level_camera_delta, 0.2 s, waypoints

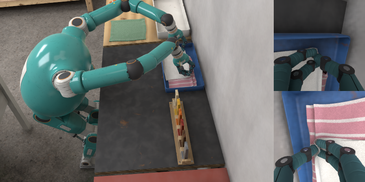R 204 1163 1182, 41 91 0, -91 41 -3, 0, tips 0 -11 143, 12 2 145, -12 1 145. L 196 1163 1403, 41 91 0, 91 -41 4, 0, tips 0 -3 142, 12 -13 143, -12 2 146. Base. Camera 1201, -6 74 67, 100 8 0

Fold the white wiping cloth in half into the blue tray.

R518497500500500500524t500489502i500519502m500520501 L518496500500500500522t500524504i500492503m500480500 B501501500
